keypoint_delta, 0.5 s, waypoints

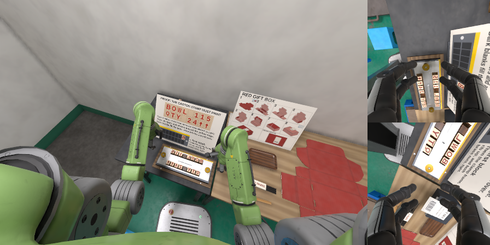R 180 692 241, 0 100 1, -20 -1 98, 48, tips 19 -32 146, 18 32 147, -18 32 147, -18 -32 146. L -163 693 361, 0 100 0, 45 0 89, 48, tips 19 32 146, 18 -32 146, -18 -32 147, -18 32 147. Base. Head 8 55. Camera 1678, 0 82 57, 100 0 0

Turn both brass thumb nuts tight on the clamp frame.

done
